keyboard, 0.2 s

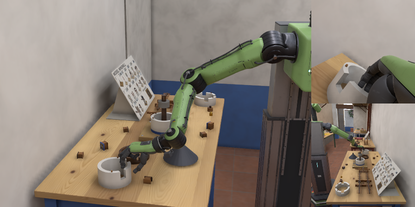R -105 779 1439, -42 91 7, -89 -42 14, 35, tips 15 22 124, 24 72 126, 6 72 126, -10 40 66. Base. Camera 1643, 0 34 94, 100 0 0

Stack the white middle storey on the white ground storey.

> f1
